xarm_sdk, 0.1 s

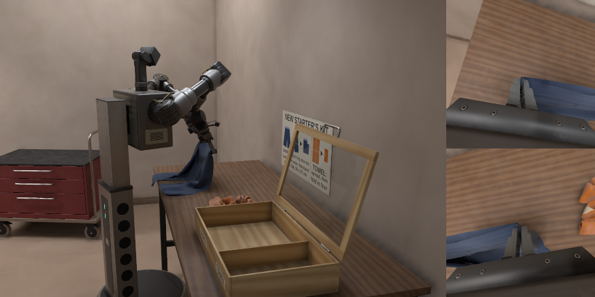R 428 -75 217, 39 -12 -91, -33 -95 -1, 6. L 529 218 217, 47 -17 -87, -33 -94 1, 5. Base. Camera -726 -1958 717, 53 82 -22, 84 -54 -1
right.set_servo_cartesian([427.8, -75.3, 216.9, -179.3, -24.1, -19.3])
right.set_gripper_position(46)
left.set_servo_cartesian([528.6, 217.7, 217.3, 179.5, -29.9, -19.0])
left.set_gripper_position(39)
base.move(0.0, 0.0, 0.0)

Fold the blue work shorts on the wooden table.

right.set_servo_cartesian([456.5, -87.2, 186.8, -179.6, -23.9, -19.6])
right.set_gripper_position(34)
left.set_servo_cartesian([559.0, 208.8, 187.1, 179.7, -30.1, -19.1])
left.set_gripper_position(0)
base.move(-0.2, 0.0, 0.0)
